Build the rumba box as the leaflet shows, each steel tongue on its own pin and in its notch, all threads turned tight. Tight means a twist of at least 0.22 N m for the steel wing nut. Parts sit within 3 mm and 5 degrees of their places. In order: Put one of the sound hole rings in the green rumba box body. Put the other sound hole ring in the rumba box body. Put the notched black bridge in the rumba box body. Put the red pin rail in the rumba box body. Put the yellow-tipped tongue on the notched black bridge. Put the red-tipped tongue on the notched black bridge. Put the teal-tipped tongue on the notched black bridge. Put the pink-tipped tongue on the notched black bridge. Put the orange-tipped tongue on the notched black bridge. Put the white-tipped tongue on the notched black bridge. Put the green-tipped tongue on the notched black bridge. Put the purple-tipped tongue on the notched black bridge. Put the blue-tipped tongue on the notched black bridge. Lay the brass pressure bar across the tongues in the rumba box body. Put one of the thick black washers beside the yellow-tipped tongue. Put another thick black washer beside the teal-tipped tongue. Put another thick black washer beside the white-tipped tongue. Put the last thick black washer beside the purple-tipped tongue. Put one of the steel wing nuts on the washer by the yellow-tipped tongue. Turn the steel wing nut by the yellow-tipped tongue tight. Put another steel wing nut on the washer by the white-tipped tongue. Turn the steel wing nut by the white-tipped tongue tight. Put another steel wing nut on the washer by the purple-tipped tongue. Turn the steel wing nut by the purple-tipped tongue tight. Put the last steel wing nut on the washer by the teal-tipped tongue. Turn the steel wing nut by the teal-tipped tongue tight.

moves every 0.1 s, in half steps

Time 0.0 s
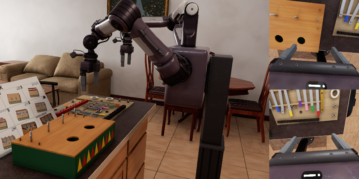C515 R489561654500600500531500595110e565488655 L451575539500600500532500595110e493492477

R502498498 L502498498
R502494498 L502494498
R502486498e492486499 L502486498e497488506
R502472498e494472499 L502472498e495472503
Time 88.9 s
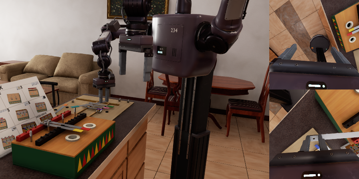C515 R464600570500600500420500440026e462509637 L502540442500600500437500578110e577456443

R509492439500432500500e445504433
R500494443498432500500e455498437
R492496448498432502500
R483496453498432502500
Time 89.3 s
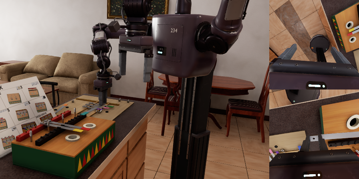C515 R464599555500600500467500405026e452510624 L502540442500600500437500578110e577457443

R479496454500432500500
R468498457500432500500e475484454
R459498462498432502500e482478459
R453496465498432502500
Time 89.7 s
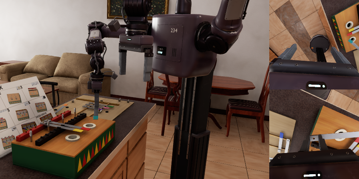C515 R457598545500600500519500402026e447507614 L502540442500600500437500578110e577456443

R450498468500430500500
R444498469500430500500
R435498472498432502500
R423498476498432502500
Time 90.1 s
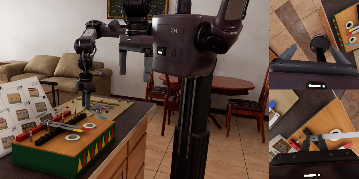C515 R443598539500600500566500425026e445506608 L502540442500600500437500578110e577456443

R412498479500434500500e489486464
R404498482500442500500
R403498484498454502500
R419502488500468502500
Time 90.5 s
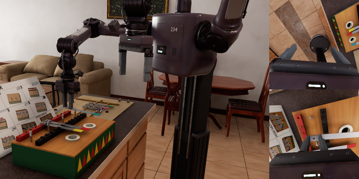C515 R422599534500600500592500460026e443504601 L502540442500600500437500578110e577456443

R439506491500480502500
R468524495
R492538501500498500500
R502528502
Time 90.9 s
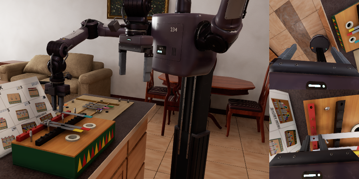C515 R413604533500600500595500468026e442506595 L502540442500600500437500578110e577456443

hold
hold
hold
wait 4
R506500503
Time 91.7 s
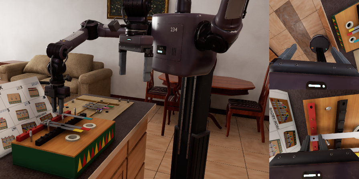C515 R413605533500600500595500468026e442506595 L502540442500600500437500578110e577456443

R506502503
R504506501
R504510501
R504514501
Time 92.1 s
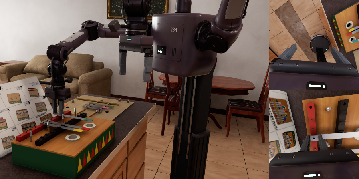C515 R414607533500600500595500468026e442507595 L502540442500600500437500578110e577456443

R504514501
R502508500
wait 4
R504498501500500500510
R504498501500500500508
hold
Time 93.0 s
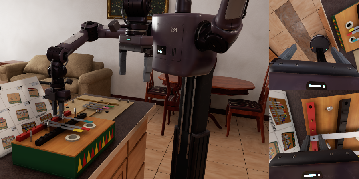C515 R414609533500600500595500468026e442508594 L502540442500600500437500578110e577456443

hold
hold
hold
hold
hold
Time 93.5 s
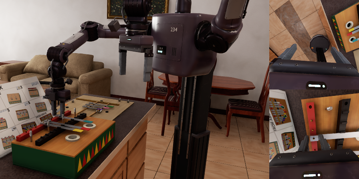C515 R414609533500600500595500468034e442508594 L502540442500600500437500578110e577456443

R504476503500502500500
R502452510500508500500
R505442537500526500500
R508448566500548500500
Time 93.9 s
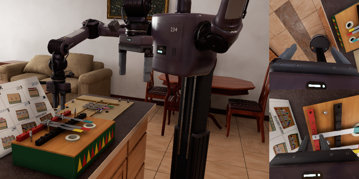C515 R414600539500600500589500455034e443505600 L502540442500600500437500578110e577456443

R510460584500562500500
R511474591500566500504
R510494593500568500500
R510508593500570500500
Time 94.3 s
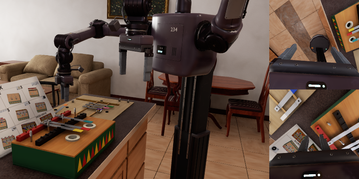C515 R416596559500600500556500417034e449505618 L502540442500600500437500578110e577456443

R510516593500570498500
R511520591500570498500
R511522591502570500500
R510522593502570500500
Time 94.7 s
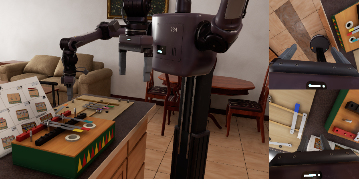C515 R417600576500600500511500401038e458507633 L502540442500600500437500578110e577456443

R510522593500570500500
R510524593500570502500
R510524593500570500500e545508539
R510522593500570500500e543510535
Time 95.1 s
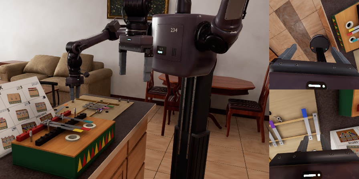C515 R419607600501600500452500412038e469508644 L502540442500600500437500578110e577456443

R511522591502570500500e542508533 Le494504501
R511524591502570500500e539506524
R511524591500568500500
R510524593500568500500
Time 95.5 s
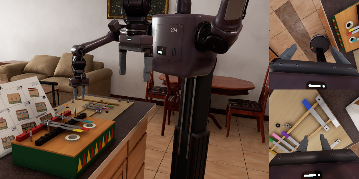C515 R421612620501600500414500449038e479509650 L502540442500600500437500578110e577456443

R512524593500570500500
R511522591500570502500
R510524593502570502500
R510524595502568500500e511510506
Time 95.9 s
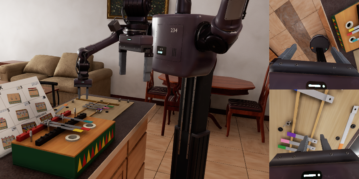C515 R423618641500600500400500500038e485509654 L502540442500600500437500578110e577456443

R510524598500560500500
R510524597500550500500
R510522584502530500500
R507514564502512500500
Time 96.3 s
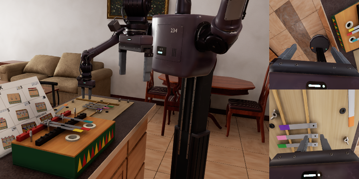C515 R424623659500600500405500530038e486511654 L502540442500600500437500578110e577457443

R505506533
R505500509500500502500
hold
hold
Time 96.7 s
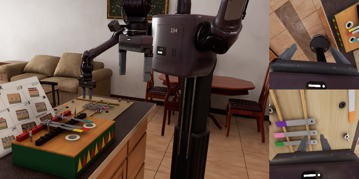C515 R425624663500600500405500532038e486511654 L502540442500600500437500578110e577457443

hold
hold
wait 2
R502498498
hold
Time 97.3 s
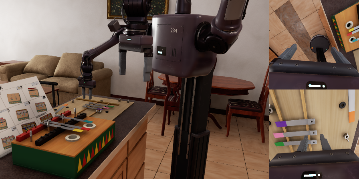C515 R425624663500600500405500532038e485511654 L502540442500600500437500578110e577457443

hold
hold
R504518501
R506536499
R504542499e461492478
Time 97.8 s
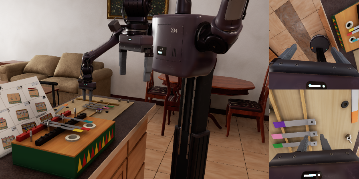C515 R425628663500600500405500532038e483511653 L502540442500600500437500578110e577457443

R502538498e455490475
R504526501
R504510501
hold
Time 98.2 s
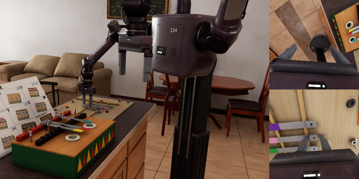C515 R425635663500600500405500532038e477510649 L501540442500600500437500578110e577457443

hold
hold
R502498498500500500462
hold
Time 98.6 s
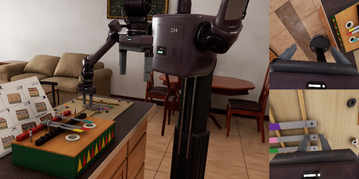C515 R425635663500600500405500532038e477510649 L502540442500600500437500578110e577456443

hold
hold
hold
hold
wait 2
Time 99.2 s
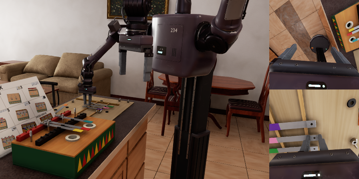C515 R425635663500600500405500532026e477510649 L502540442500600500437500578110e577456443

R503482492
R501468480
R501462454
R499462425
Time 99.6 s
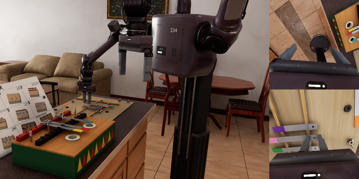C515 R425630658499600500405500532026e481509652 L502540442500600500437500578110e577456443

R498462407
R495464400
R495464400
R495464400
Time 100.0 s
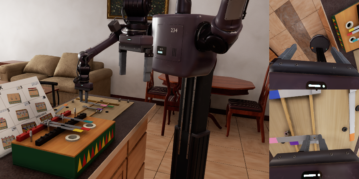C515 R423622637499600500405499532026e482509653 L502540442500600500437500578110e577456443

R495464400
R497464400
R496464402
R497464400
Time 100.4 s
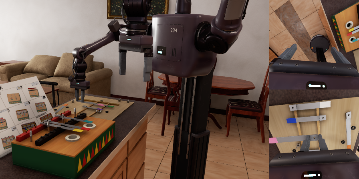C515 R421614615499600500405499532026e477509650 L502540442500600500437500578110e577456443

R495464400
R495464400
R497464400
R497464400500498500500
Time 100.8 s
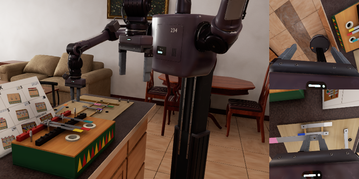C515 R420607593499600500405499532026e467508642 L502540442500600500437500578110e577456443

R497464400
R497464400
R495466400
R495470400e447486423 Le496500501
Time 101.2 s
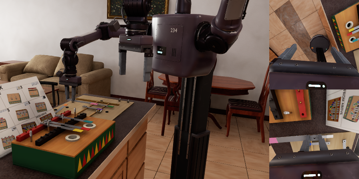C515 R418600571499600500405499531026e456507630 L502540442500600500437500578110e577456443

R497482398
R495494396
R497514400
R497526413498500500500
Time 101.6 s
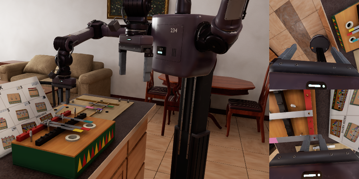C515 R416599548500600500405500531026e446506612 L502540442500600500437500578110e577456443

R501532441
R500530470
R501518490
hold
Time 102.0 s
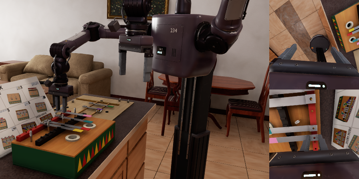C515 R416605539500600500405500531026e443509603 L502540442500600500437500578110e577456443

hold
hold
R502500498
R502502498500502500500
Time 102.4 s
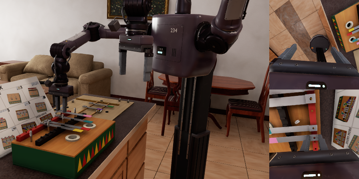C515 R415606539500600499405500531026e443509603 L502540442500600500437500578110e577456443

R502506500
R502510502
R504514503
R504514501498500500500
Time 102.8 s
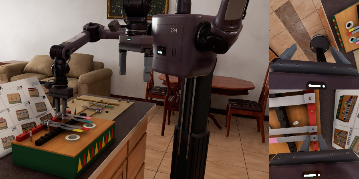C515 R415608539500600500405500532026e443510602 L502540442500600500437500578110e577456443

hold
R502500500
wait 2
R502500500500500500510
R502500500500500500508
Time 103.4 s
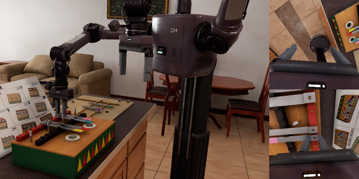C515 R415609539500600499405500532026e443510602 L502540442500600500437500578110e577456443

hold
hold
hold
hold
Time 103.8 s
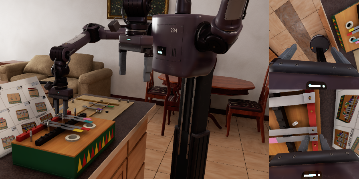C515 R415609539500600499405500532033e443510602 L502540442500600500437500578110e577456443

hold
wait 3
R505478505500498500500
R508456513500494500500e504476515
R519446537500482502500
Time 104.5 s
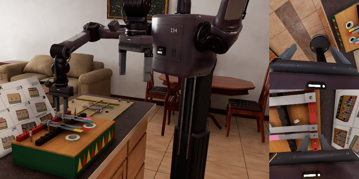C515 R416606540500600499405500531034e444508605 L502540442500600500437500578110e577456443

R532450568500468500500
R540464587500458500500
R538480597500452500504
R532500600502450500500
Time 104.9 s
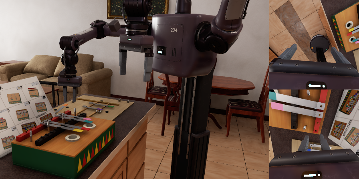C515 R422597555500600499400500505034e452505623 L502540442500600500437500578110e577456443

R524516599502446500500
R513526599500442500500
R503528600500440500500
R489530598502438500500
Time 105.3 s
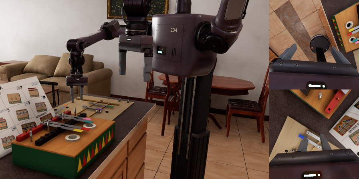C515 R426602580500600499409500459038e464508639 L502540442500600500437500578110e577456443

R476532593502436500500
R457532585500436500500
R442532576500436500500
R431530569502438502500
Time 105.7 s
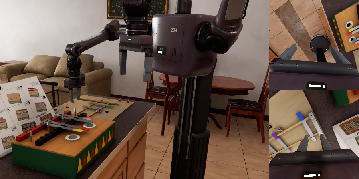C515 R418609598501600499434500425038e467508642 L502540442500600500437500578110e577456443

R426530562502440502500
R421530553500446502500
R417530544500454502500
R413536538500466502500e439510422
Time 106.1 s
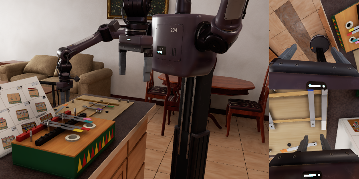C515 R401616611501600500471500404038e459510634 L502540442500600500437500578110e577456443

R416542532500476502500e435520405
R425534525502482502500e449536405
R449530519502488500500e468550418
R474516510500494502500e483536451
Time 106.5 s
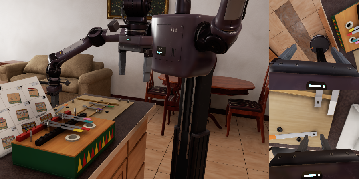C515 R383625617501600500488500401038e448517616 L501540442500600500437500578110e577457443

Re495516481
hold
hold
hold
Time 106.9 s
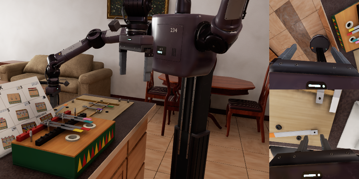C515 R381626619500600500490500401038e448518614 L502540442500600500437500578110e577456443

hold
R503498496
R505496497
hold
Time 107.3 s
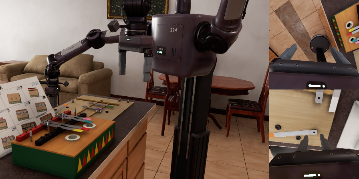C515 R381627618500600500490500401038e448518614 L501540442500600500437500578110e577456443

hold
hold
hold
R506516499
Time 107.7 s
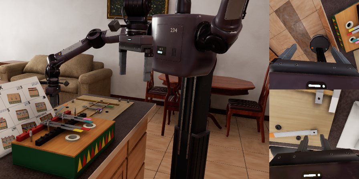C515 R381626618500600500490500401038e448518614 L502540442500600500437500578110e577456443

R506536499
R506542499
R506538499
R504524501
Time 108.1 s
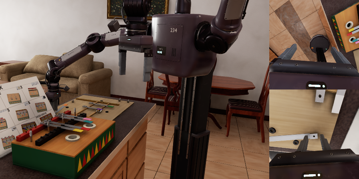C515 R382635618500600500490500401038e448525610 L501540442500600500437500578110e577456443

R504510501
hold
hold
R504496499500500500462
